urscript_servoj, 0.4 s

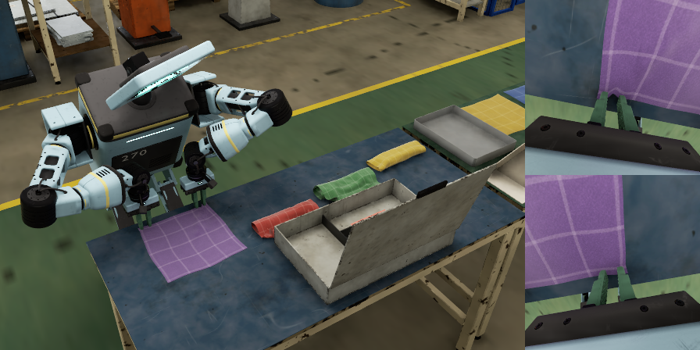R joints 121 34 -102 139 81 -82 105, 312 -110 14, 0 0 -100, 1 -100 0, 18. L joints 138 25 -118 138 86 -65 110, 310 97 14, 0 0 -100, 0 -100 0, 19. Torso joints 343. Base. Camera 1707 -473 1272, -68 41 -61, 52 86 -1
servoj([2.1198, 0.5853, -1.7809, 2.4241, 1.4143, -1.4274, 1.8393]) # right
rq_move(212) # right
servoj([2.4170, 0.4304, -2.0522, 2.4061, 1.4952, -1.1393, 1.9237]) # left
rq_move(212) # left
set_torso([0.343])
set_base([0.000, 0.000, 0.0000])

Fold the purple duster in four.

servoj([2.1153, 0.5728, -1.7825, 2.4177, 1.4075, -1.4274, 1.8460]) # right
rq_move(229) # right
servoj([2.4114, 0.4154, -2.0512, 2.4012, 1.4891, -1.1415, 1.9321]) # left
rq_move(229) # left
